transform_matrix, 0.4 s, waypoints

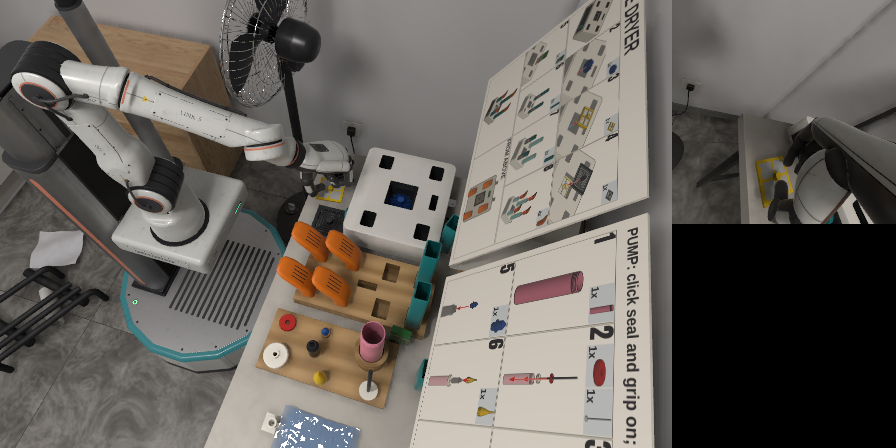R 473 160 -7, 14 -9 -99, 64 77 2, 13, tips 24 42 155, 25 91 156, 9 61 106, -14 57 94, -30 55 85. Base. Camera 731 -470 979, -19 46 -87, 95 30 -4
matrix: -0.752 0.643 0.141 0.473 0.638 0.765 -0.090 0.160 -0.166 0.022 -0.986 -0.007; gripper: 0.013; thumb: 0.024 0.042 0.155; index: 0.025 0.091 0.156; middle: 0.009 0.061 0.106; ring: -0.014 0.057 0.094; little: -0.030 0.055 0.085
base: 0.000 0.000 0.000

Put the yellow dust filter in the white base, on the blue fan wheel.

matrix: -0.746 0.650 0.146 0.475 0.642 0.760 -0.103 0.159 -0.178 0.017 -0.984 -0.025; gripper: 0.014; thumb: 0.024 0.042 0.154; index: 0.025 0.092 0.156; middle: 0.009 0.062 0.106
